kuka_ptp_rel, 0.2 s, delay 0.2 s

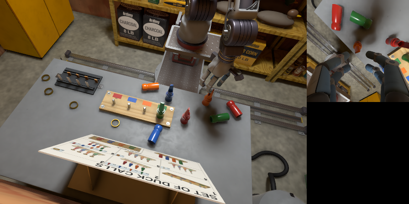R joints -18 10 128 0 42 57, 662 121 986, 0 0 -100, 78 -63 0, 38, tips 18 -27 146, 18 27 146, -18 27 146, -18 -27 146. Torso joints 399. Camera 1188 -26 1583, -52 -8 -85, -26 96 6

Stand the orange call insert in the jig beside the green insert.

PTP_REL {A1 0.05, A2 1.60, A3 1.14, A4 0.00, A5 -2.75, A6 -0.05}
GRIP(38.6)
